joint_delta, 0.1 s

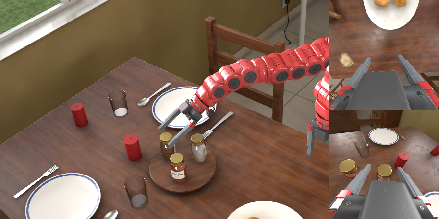R joints 1 25 17 5 17 -14 -10, 841 -517 140, 74 -36 -57, -43 -90 1, 80. L joints 0 36 -12 1 7 -37 25, 687 -17 211, 0 0 -100, 0 -100 0, 80. Torso joints 595. Camera 1638 429 1272, -50 -59 -64, -69 72 -12

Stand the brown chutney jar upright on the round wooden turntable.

R472495527533508458529500 L501500499500500500500500
